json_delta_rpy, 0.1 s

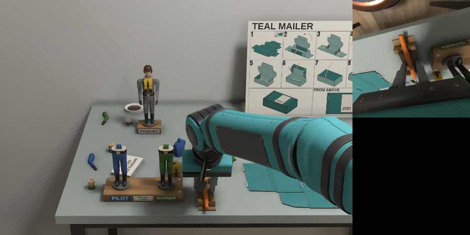R 407 -150 23, 28 -24 -93, 65 76 0, 26. Base. Camera -282 534 718, 67 -58 -46, -65 -76 0

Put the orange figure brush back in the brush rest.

{"arm": {"position": {"x": -1.0, "y": 0.6, "z": 3.1}}}
